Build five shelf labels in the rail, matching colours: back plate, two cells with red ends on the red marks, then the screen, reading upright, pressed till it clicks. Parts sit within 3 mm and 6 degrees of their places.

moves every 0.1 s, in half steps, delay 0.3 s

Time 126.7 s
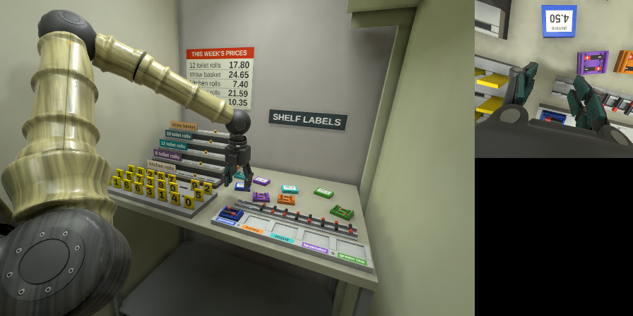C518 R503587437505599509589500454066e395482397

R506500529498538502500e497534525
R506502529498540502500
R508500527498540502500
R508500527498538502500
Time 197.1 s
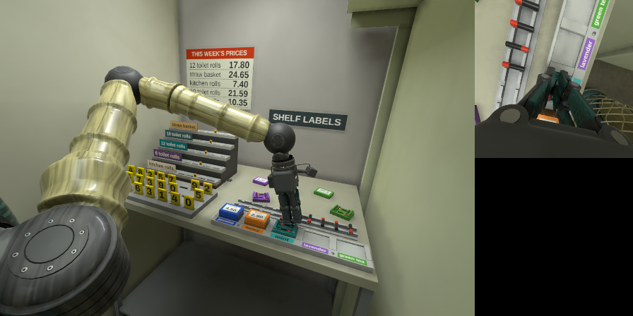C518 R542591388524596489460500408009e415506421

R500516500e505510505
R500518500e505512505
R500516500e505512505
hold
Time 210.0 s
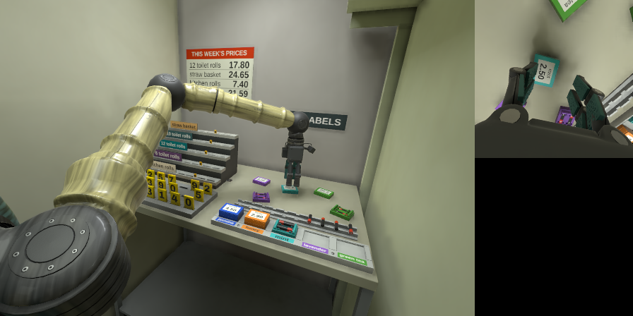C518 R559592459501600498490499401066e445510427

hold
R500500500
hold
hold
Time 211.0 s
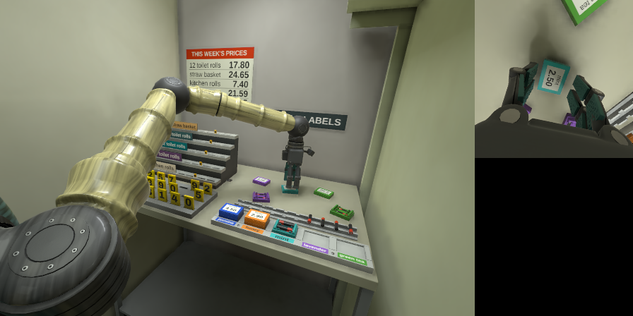C518 R559597461501600499492499400066e446512428

R500512500e501510504
R500506500e502504502
Re500500500
hold
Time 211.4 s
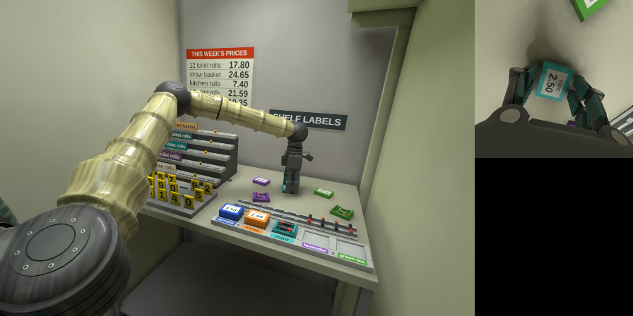C518 R559601461501600499492499400066e447514429

R498498498500500500460
R498498498500500500460
R500498500500500500460
R500498500500500500490
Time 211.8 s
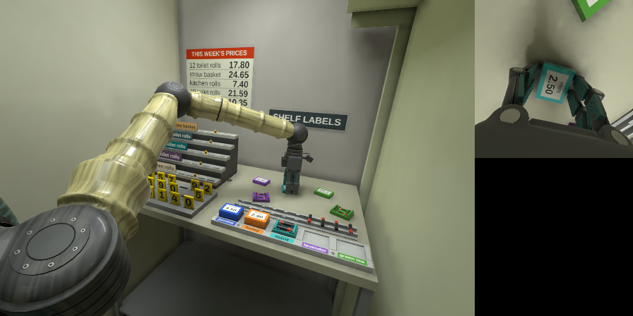C518 R559601461501600499492499400060e447514429

R500496498500500500490
R498484498500500500490
R498468498500498500500e497488494
R497452490500490500500e492476489
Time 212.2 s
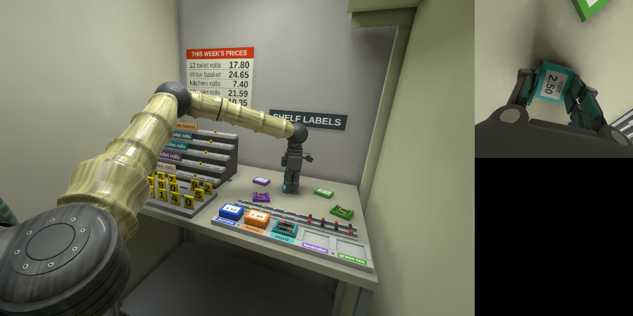C518 R559601461500600499492499400051e447514429

R493444481500480500500e490464485
R490446471500470500500e489456481
R489458465500464500500e489456479
R491476463500462500500e491460479
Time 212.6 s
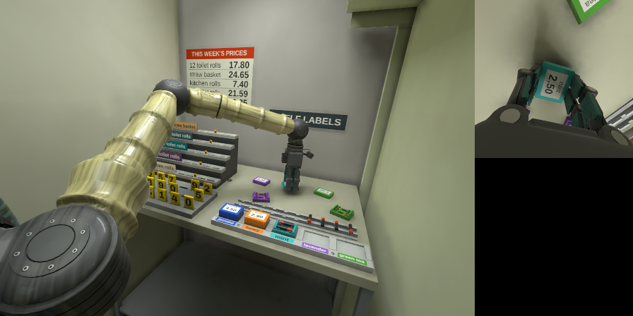C518 R559594460501600499497499400051e445509426

R489488463498462500500e493466481
R489496463498460500500e493470483
R489498465500460500500e493470483
R489498463500462500500e495470482
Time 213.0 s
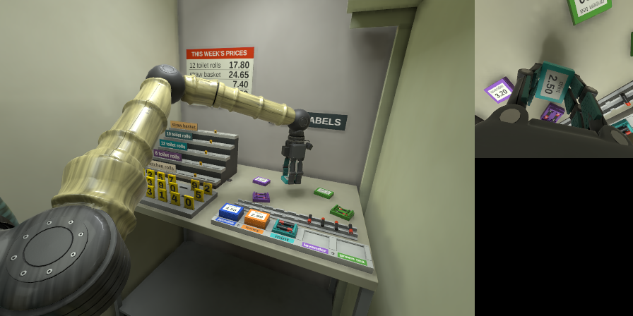C518 R557587453501600500523500403051e443500422

R489498463500462500500e497468480
R489498463498462500500e499468480
R489498463498462500500e499468480
R489498463500462500500e499468478
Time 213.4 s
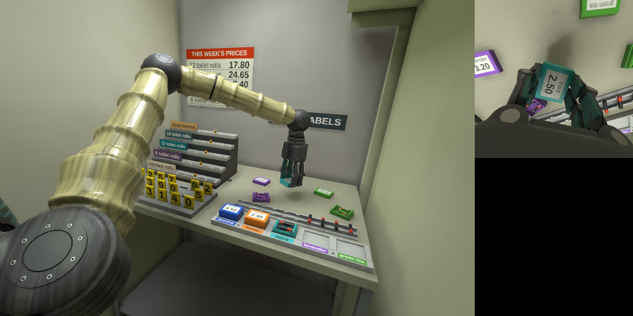C518 R554587445501600500551500414051e442493418

R489498465500462500500e501466476
R489498463500462500500e503466475
R489498463500462500500e503466475
R489500463500462500500e504466473
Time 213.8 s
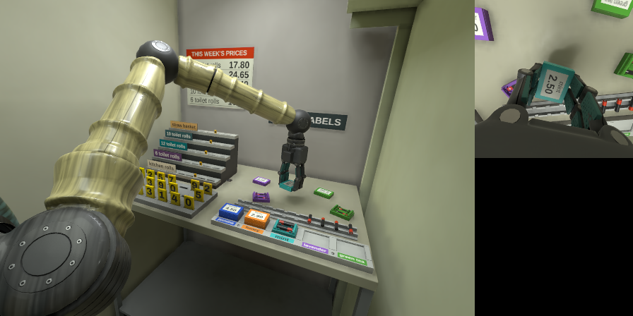C518 R552587437500600500573500432051e442486413

R489500463498462500500e504466473
R491498465498462500500e506466471
R489498463500462500500e508466469
R489498463500462500500e507466467
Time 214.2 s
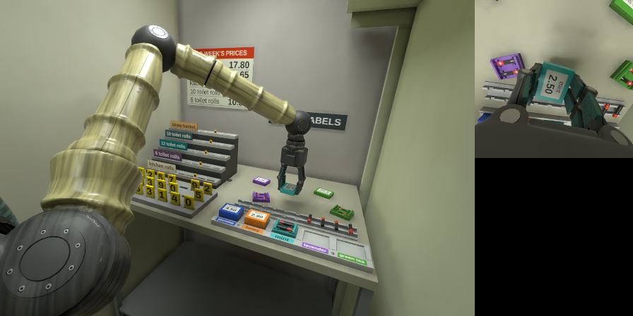C518 R550587430500600500590500456051e443478407

R489498463500460500500e509464466
R489498463498462500500
R491498463498462500500
R489500465500462500500
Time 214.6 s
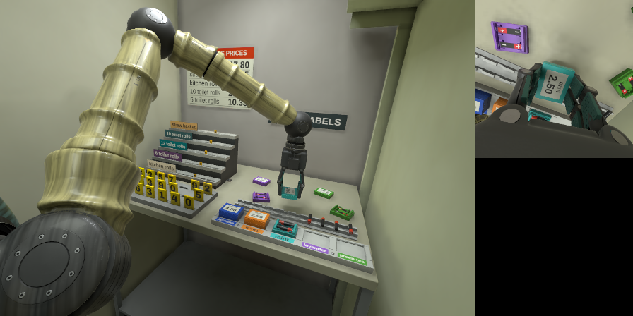C518 R548587422500600500599500483051e444470400

R489500465500462500500e513466462
R489498463500462500500e511470462
R489498463500462500500e512468460
R489498463500462500500e514468458
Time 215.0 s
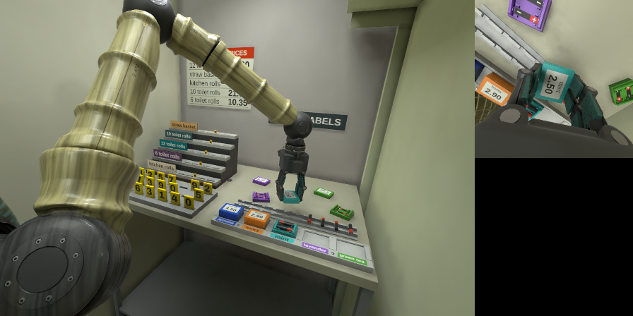C518 R545587413500600500599500516051e447463391

R489498463498462500500e516470457
R489498465498460500500e518470455
R489500463500460500500e518470455
R489500463500462500500e517472453
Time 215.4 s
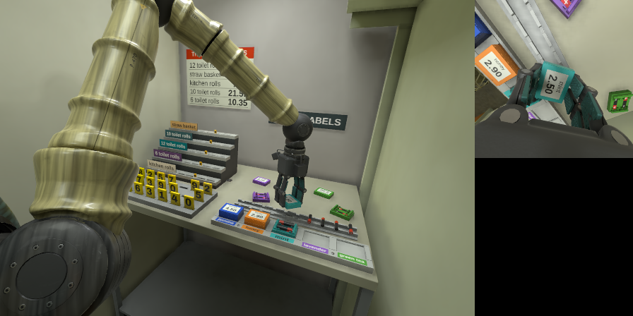C518 R543587405500600500590500543051e450456382

R489498463500462500500e517474453
R489498465500462500500
R489500465500462500500
R491502465498464500500
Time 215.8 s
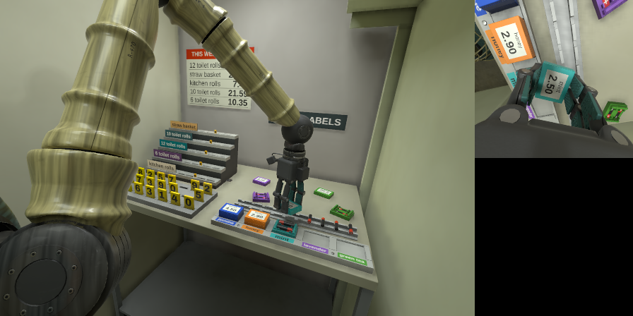C518 R541587398500600500576500565051e454449372

R491504467498466500500
R492510473500472500500e519488467
R493514479500478500500e519494477
R496514484500484500500e516496486
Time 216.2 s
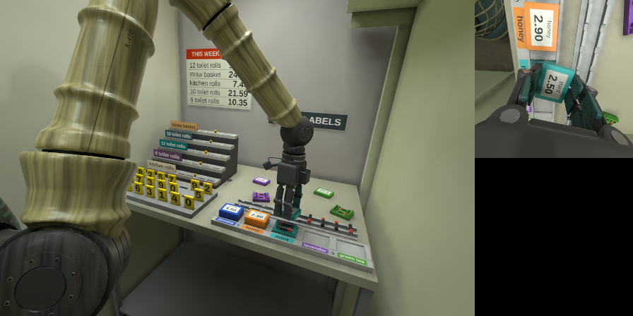C518 R539587391500600499555500584051e459444361

R495510491500490500500
R497506494
R500502498500498500500
R500500500
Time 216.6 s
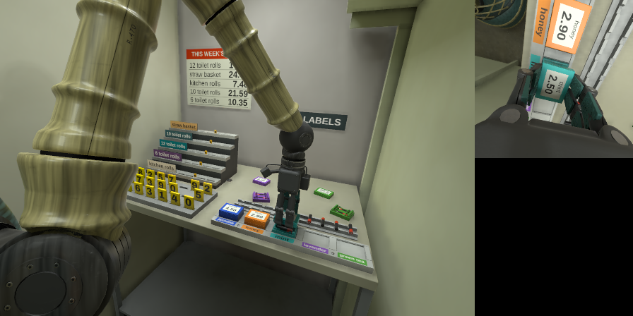C518 R538590387500600500541500591051e462443358

hold
hold
R498510502
R500520502
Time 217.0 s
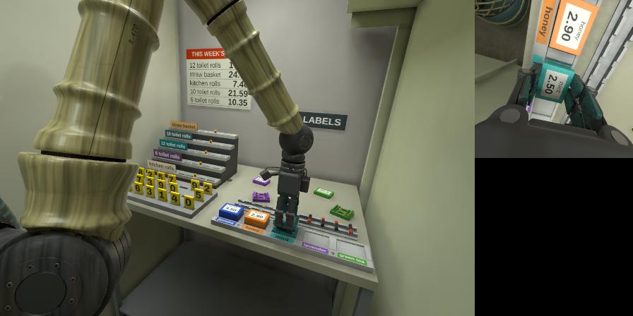C518 R538591386500600500540500592051e463443357

R500522502
R500518500
hold
R498502500
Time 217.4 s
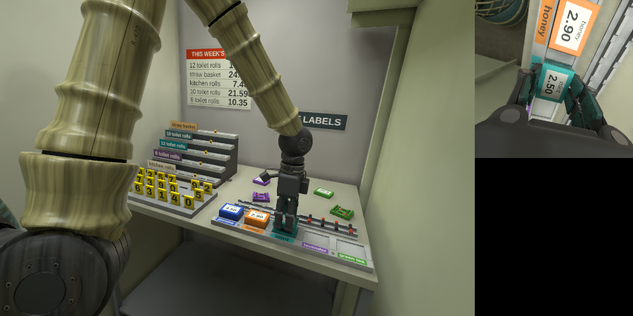C518 R538594387500600499540501592051e466444358

hold
hold
R500508500
R500514500
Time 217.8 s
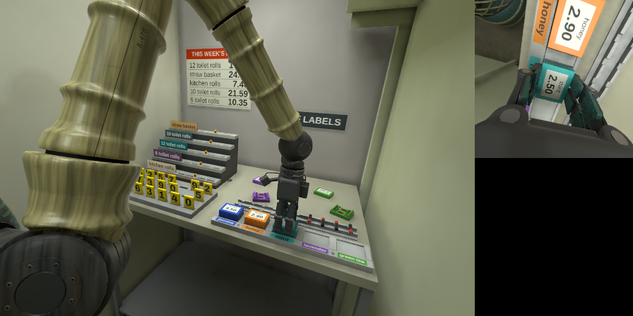C518 R538595387500600500540500592051e467444358

R500522500
R500528500
R500534500
R500538500
hold
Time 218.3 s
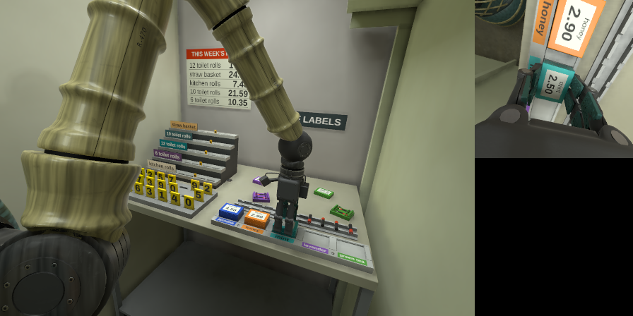C518 R538595387500600500540500592051e468444358

hold
hold
hold
R500516500e503506510
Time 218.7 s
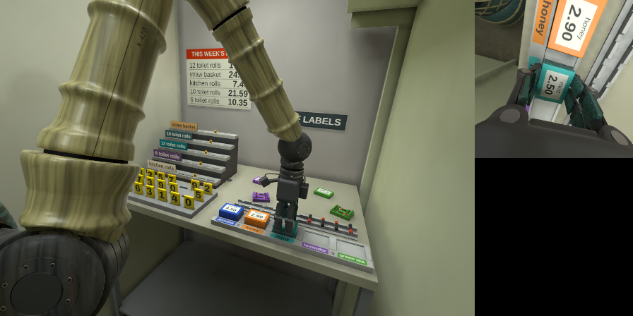C518 R538596387501600500540500592051e468445359

R500504500498500500510
R500502500500500500509
hold
hold
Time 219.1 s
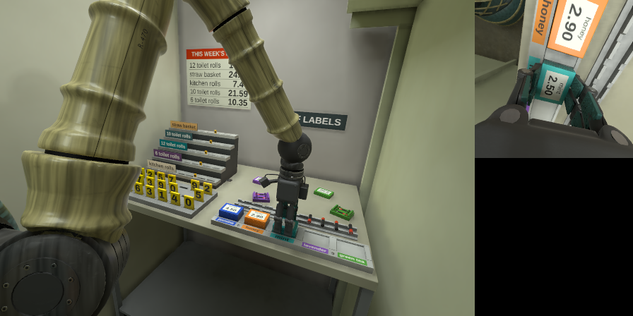C518 R538596387500600500540500592051e467445360

R498496500
R498484500
R498468502
R494462515500510500500
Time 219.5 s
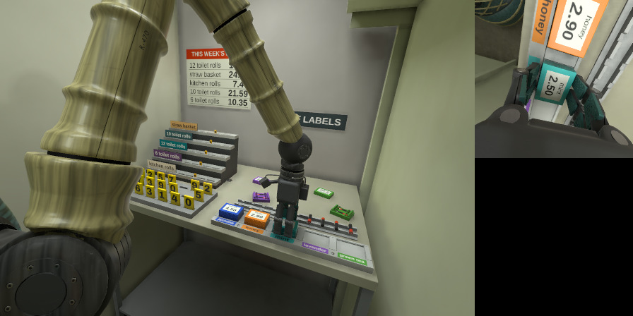C518 R538596387500600500540500592060e467445359

R490466532500520500500
R487478548498530500500e450514548
R486488557498536500520e448524562
R487496561500538500500e454528561
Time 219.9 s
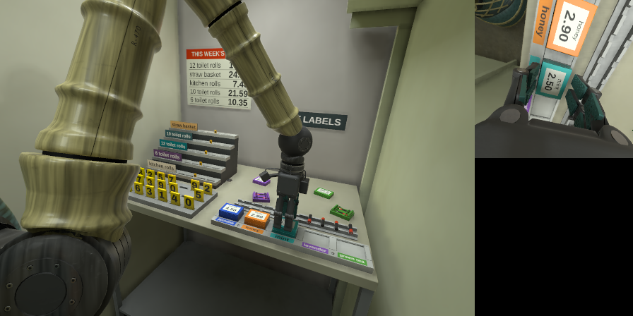C518 R537590389501600500544500590060e460444360

R486498559502538500500e458530557
R486500559502540500500
R485500561500540500500
R485500561500538500500
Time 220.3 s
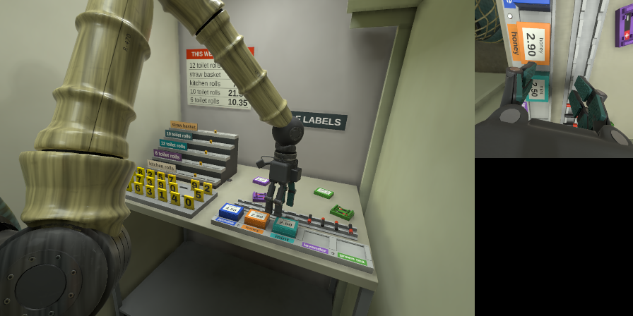C518 R534588401500600499566500575080e449450373

R484500559502538500500e460536548
R486500557502538500500e458538548
R486498559500538500500e462538546
R484500559500538500500e466538543
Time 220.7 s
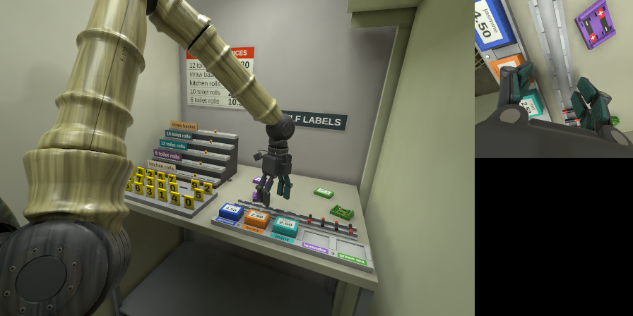C518 R531588416500600499587500549080e440457384

R484500559502538500500e466538541
R486502559502538500500e469540539
R487508552502534500500e475540536
R490518544500528500500
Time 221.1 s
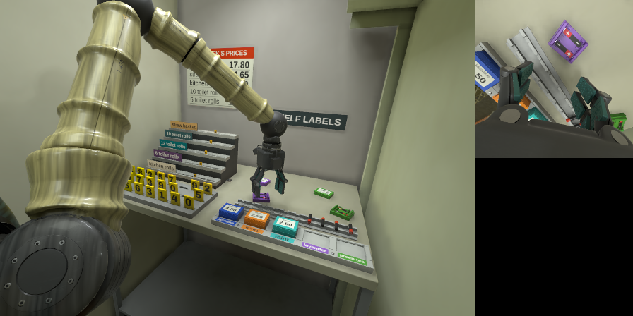C518 R528588427500600499597500525080e432466394

R491524536500524500500
R493524523502516500500
R496520515502508500500
R497510507
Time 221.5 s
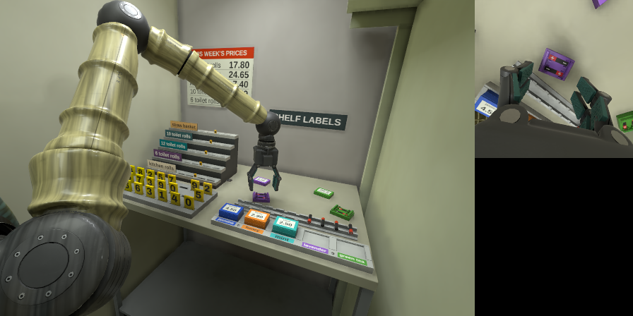C518 R526591438500600499600500502080e427474402

R498504502500502500500
hold
hold
hold
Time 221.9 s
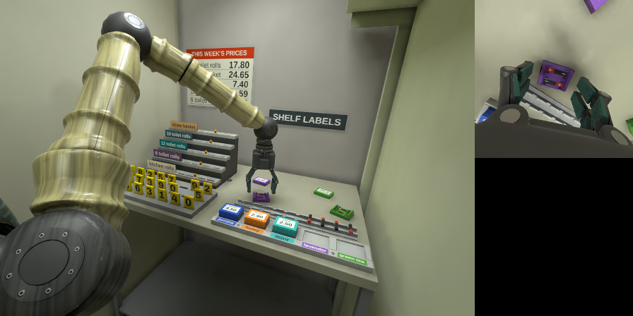C518 R525594441501600499600499495080e428476404

R502510500
R504520499500502500500
R504526501e508514513
R502524500500502500500e506514513
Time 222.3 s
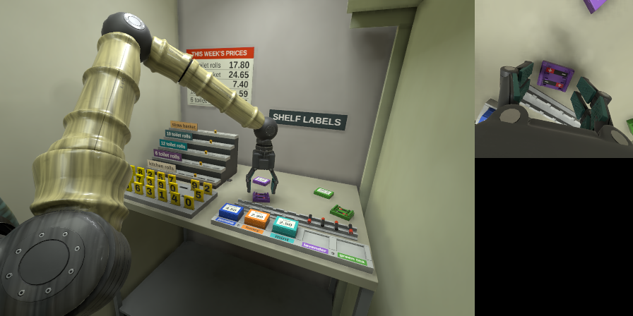C518 R525595441501600499600499495080e428476404

R500518500e505508509
R500510500e505504503
R500504500e502502502
hold
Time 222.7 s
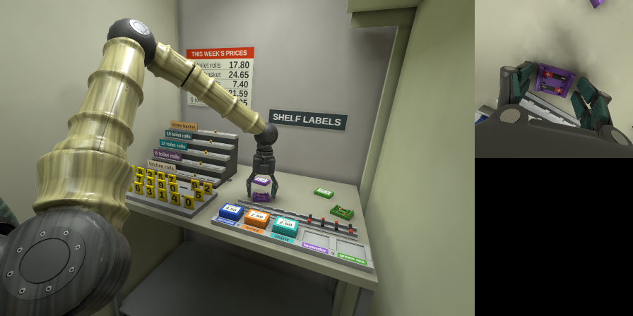C518 R526600441500600499600500494080e430479406

R498500498500500500460
R498500498500500500460
R500500500500500500460
R500500500500500500490
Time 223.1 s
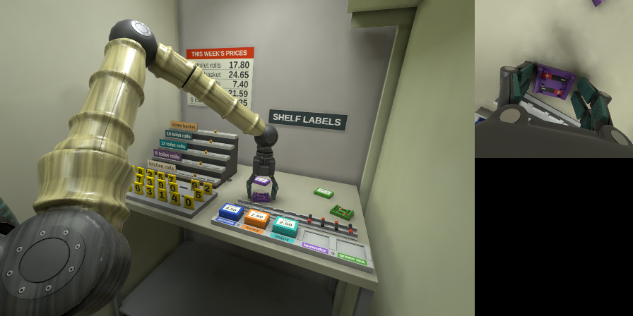C518 R526601441500600499600500493069e430479407

R500496500500500500490
R498484500500500500490
R499466496
R508446483500502500500e489480479
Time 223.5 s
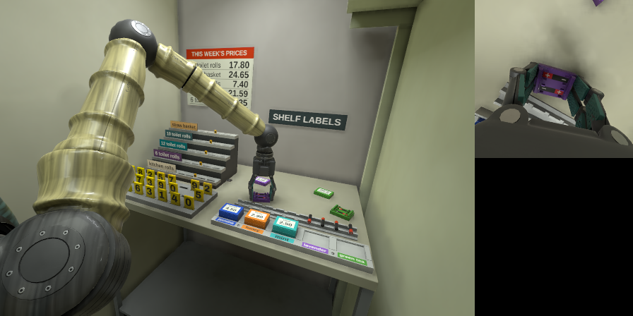C518 R526601441500600499600500493065e430479406

R517436463500506500500e492474475
R531446437500510500500e506470473
R545460417500512500500e523468475
R551480404500514500500e533474479
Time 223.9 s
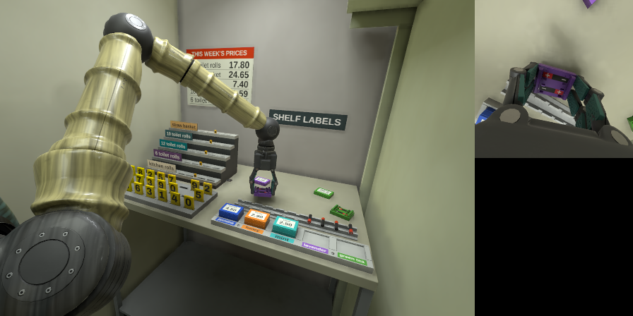C518 R528591437500600499600500492065e428475402

R552494400500516500500e540480484
R550500400498516500500e545484487
R552500400498516500500e549484487
R552500400498516498500e551484487
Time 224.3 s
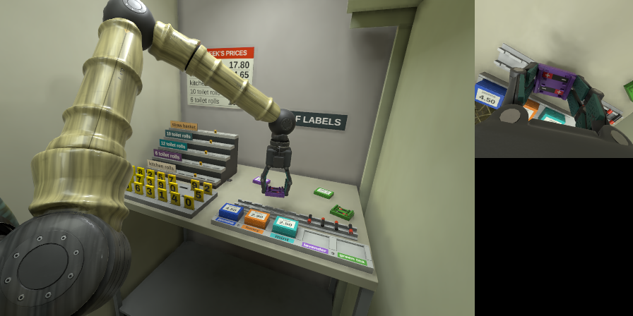C518 R538586418500600500598500481065e435469397

R552500400500516498500e555486486
R548502402500516498500e555488488
R545508409498514500500e557492488
R538516428498510500500e553498492
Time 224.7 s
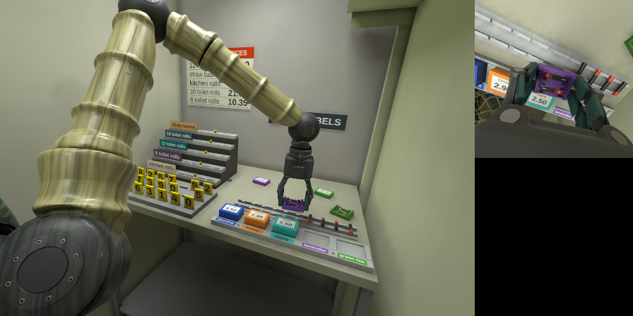C518 R550586394500600500595500468065e447464393

R529524447498508498500
R517524467498506498500
R508518483
R503510492
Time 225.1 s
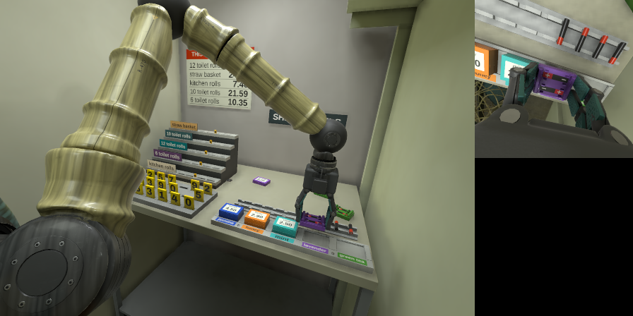C518 R557589380500600500592500462065e458463391

hold
hold
hold
hold
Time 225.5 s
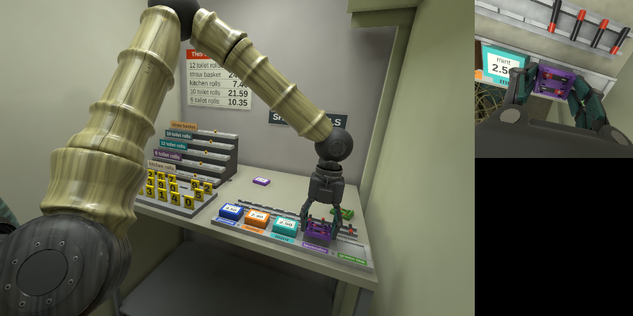C518 R559592378500600499592500461065e462464391

R498510500500502500500
R496518501
R498522500
R500520500
R498520500e511506506
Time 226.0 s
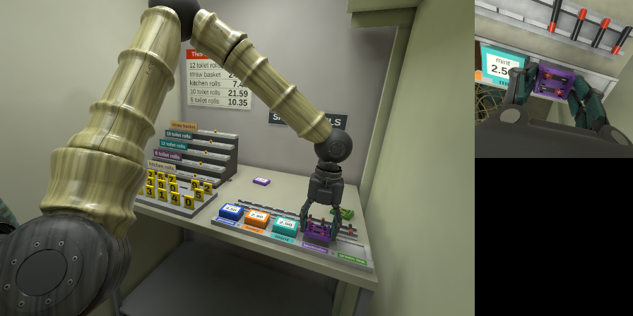C518 R558594378500600499592499460065e462464392

R498520500e511508506
R500518500e510506503
R500520500e512506502
Re510504503
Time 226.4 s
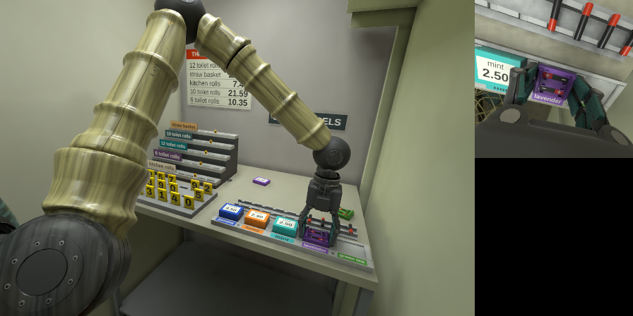C518 R558598378500600499592499460065e465465393

hold
hold
R500510500
R498504500500500500510
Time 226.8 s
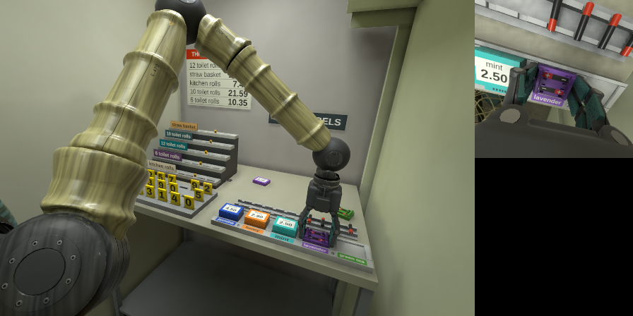C518 R558598378500600499592499460065e465466393

R498502500500500500506
hold
R500496498
R502496498
R500482500
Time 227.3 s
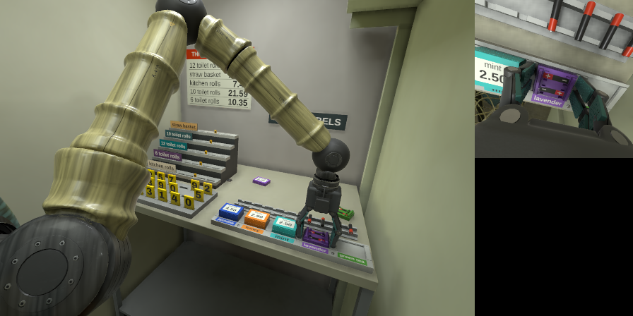C518 R558598378500600499592500460071e465465392

R499466506502500500500e477494497
R502454528508500497500
R508452555515500494500
R512464581521500491500e482476474
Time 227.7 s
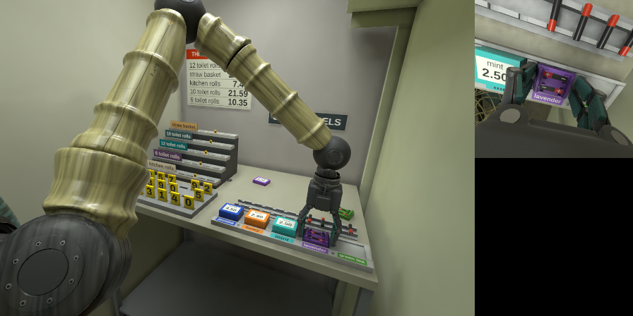C518 R558595379500600500592500460071e463464392

R514480595525500488460e495482477
R513502589523500491460e509486480
R510514569519500491460
R506520544513500494464
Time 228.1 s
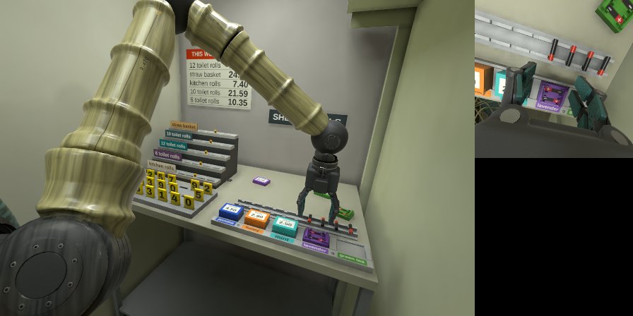C518 R561587394507599513592499460071e459460387

R501516522
R501510508504500499500
R500504502
hold
